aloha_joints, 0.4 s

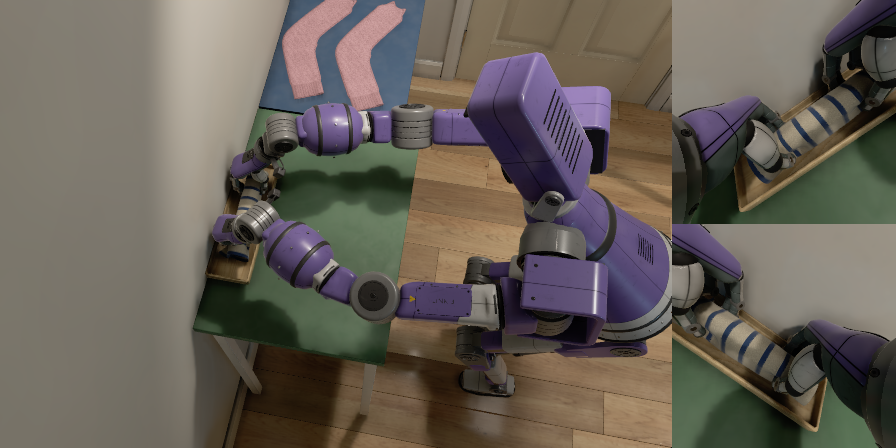R joints 107 3 -46 35 43 -65 15, 746 -57 29, -11 9 -99, 98 15 -10, 23, tips 15 27 124, 24 65 125, 6 65 125, -10 40 65. L joints 113 12 -75 42 65 -60 28, 740 73 29, -11 -9 -99, -99 9 10, 23, tips 15 -27 124, 24 -66 125, 6 -64 125, -10 -40 65. Torso joints 305. Base. Camera 366 634 1402, 11 -42 -90, -98 -21 -2
[1.977, 0.206, -1.318, 0.730, 1.132, -1.040, 0.491, 0.24, 0.015, -0.027, 0.124, 0.024, -0.066, 0.125, 0.006, -0.064, 0.125, -0.010, -0.040, 0.065, 1.863, 0.061, -0.806, 0.606, 0.748, -1.137, 0.269, 0.24, 0.015, 0.027, 0.124, 0.024, 0.065, 0.125, 0.006, 0.065, 0.125, -0.010, 0.040, 0.065, 0.305, 0.000, 0.000, 0.000]

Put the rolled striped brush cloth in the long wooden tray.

[1.973, 0.207, -1.318, 0.731, 1.120, -1.017, 0.497, 0.41, 0.015, -0.018, 0.124, 0.024, -0.076, 0.125, 0.007, -0.076, 0.125, -0.010, -0.040, 0.066, 1.853, 0.069, -0.806, 0.624, 0.741, -1.119, 0.276, 0.41, 0.015, 0.017, 0.124, 0.024, 0.075, 0.126, 0.006, 0.076, 0.125, -0.010, 0.040, 0.066, 0.305, 0.000, 0.000, 0.000]
